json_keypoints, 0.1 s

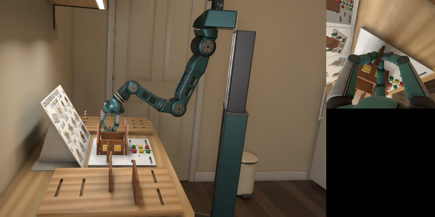R 481 232 63, 5 20 -98, -96 -27 -10, 5, tips 0 -16 153, 7 4 150, -7 4 149. Base. Camera 64 1557 513, 12 -97 -22, -99 -14 7
{"arm": {"points": [475.4, 207.3, 180.7, 493.1, 235.0, 64.6, 469.2, 228.3, 62.0], "thumb": [0.0, -15.6, 152.7], "index": [7.1, 4.1, 150.4], "middle": [-7.4, 4.3, 149.1]}, "base": [0.0, 0.0, 0.000]}

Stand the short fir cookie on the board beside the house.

{"arm": {"points": [470.6, 220.7, 178.8, 489.4, 238.1, 61.1, 470.3, 232.6, 59.0], "thumb": [0.0, -3.4, 146.7], "index": [-2.1, -1.7, 144.4], "middle": [-0.1, 0.3, 144.9]}}
